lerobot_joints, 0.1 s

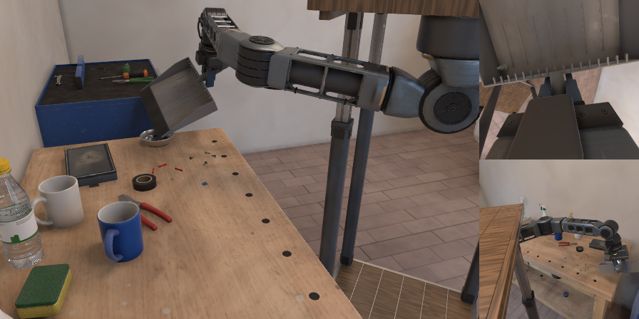R joints 74 97 85 64 90 74 77, 78 -727 1051, -26 -31 -91, -54 -74 40, 26. Torso joints 272. Camera 1210 -7 1401, -79 -42 -44, -47 88 0
{"j1.pos": 74.4, "j2.pos": 97.1, "j3.pos": 84.6, "j4.pos": 63.9, "j5.pos": 89.8, "j6.pos": 74.4, "j7.pos": 77.2, "grip.pos": 28, "t1.pos": 271.6}

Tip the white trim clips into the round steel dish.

{"j1.pos": 74.5, "j2.pos": 97.3, "j3.pos": 84.5, "j4.pos": 63.5, "j5.pos": 89.6, "j6.pos": 74.6, "j7.pos": 77.5, "grip.pos": 0, "t1.pos": 271.6}
